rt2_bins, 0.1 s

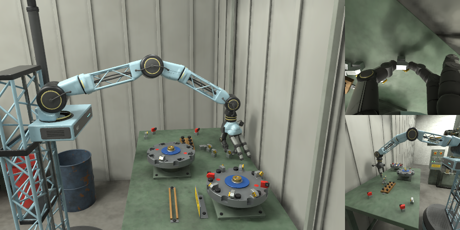R 954 103 901, 0 -1 -100, 55 -84 1, 26, tips 0 -25 175, 30 113 167, 0 24 177, -30 115 164. Base. Camera 631 -1371 1595, 0 95 -31, 100 -1 -3

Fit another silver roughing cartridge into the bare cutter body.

0 122 126 139 128 128 137 236 128 128 128 128 128 128 128 128 128 128 126 129 128 128 128
